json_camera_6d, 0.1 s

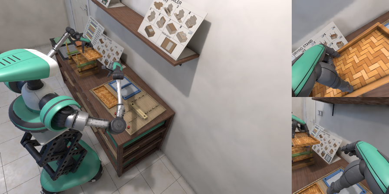R -268 -213 1261, -53 13 84, 29 -90 32, 96, tips 15 -12 123, 21 106 124, 4 106 125, -13 107 122, -28 104 102. L -533 -430 1496, -4 74 67, -76 41 -50, 58, tips 16 2 126, 16 -97 126, 7 -43 74, -10 -40 66, -22 -39 60. Base. Camera 1191, 12 -68 -72
{"right": {"position": [-0.268, -0.213, 1.261], "rotation": [-0.799, -0.414, -0.436, 0.290, -0.901, 0.324], "gripper": 0.096, "thumb": [0.015, -0.012, 0.123], "index": [0.021, 0.106, 0.124], "middle": [0.004, 0.106, 0.125], "ring": [-0.013, 0.107, 0.122], "little": [-0.028, 0.104, 0.102]}, "left": {"position": [-0.533, -0.430, 1.496], "rotation": [0.645, 0.532, -0.549, -0.763, 0.409, -0.500], "gripper": 0.058, "thumb": [0.016, 0.002, 0.126], "index": [0.016, -0.097, 0.126], "middle": [0.007, -0.043, 0.074], "ring": [-0.010, -0.040, 0.066], "little": [-0.022, -0.039, 0.060]}, "base": [0.000, 0.000, 0.000]}

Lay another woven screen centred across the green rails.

{"right": {"position": [-0.273, -0.216, 1.264], "rotation": [-0.802, -0.413, -0.432, 0.287, -0.900, 0.327], "gripper": 0.096, "thumb": [0.015, -0.012, 0.123], "index": [0.021, 0.106, 0.124], "middle": [0.004, 0.106, 0.125], "ring": [-0.013, 0.107, 0.122], "little": [-0.028, 0.104, 0.102]}, "left": {"position": [-0.537, -0.432, 1.500], "rotation": [0.645, 0.526, -0.554, -0.763, 0.410, -0.499], "gripper": 0.096, "thumb": [0.017, 0.042, 0.106], "index": [0.016, -0.134, 0.106], "middle": [0.007, -0.043, 0.074], "ring": [-0.010, -0.040, 0.066], "little": [-0.021, -0.039, 0.060]}, "base": [0.007, 0.035, 0.000]}
